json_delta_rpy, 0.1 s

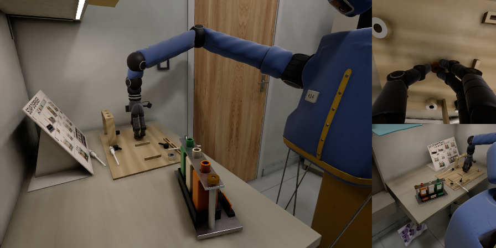R 829 -399 31, 1 1 -100, -34 94 0, 14, tips 0 -18 176, 15 20 178, -15 17 178. Base. Camera 752 592 401, -17 -93 -31, -98 18 0

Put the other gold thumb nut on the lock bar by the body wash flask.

{"arm": {"grip": 0.00}}
